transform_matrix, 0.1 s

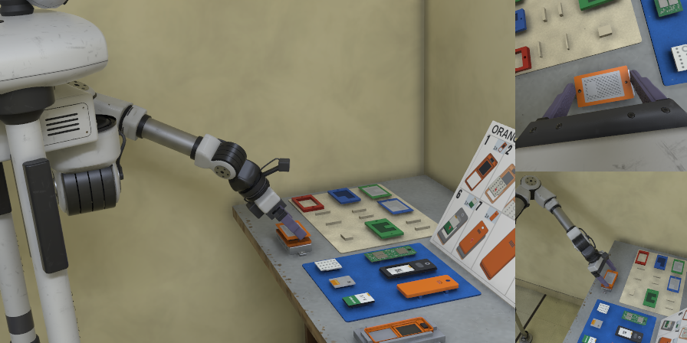R 730 79 48, 59 -18 -79, -31 -95 -1, 95. Base. Camera -155 -1206 703, 50 81 -32, 83 -55 -7
matrix: 0.747 -0.309 0.589 0.730 -0.248 -0.951 -0.184 0.079 0.617 -0.009 -0.787 0.048; gripper: 0.095
base: 0.000 0.000 0.000

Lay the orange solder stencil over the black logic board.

matrix: 0.748 -0.308 0.588 0.730 -0.247 -0.951 -0.184 0.079 0.616 -0.008 -0.787 0.042; gripper: 0.088
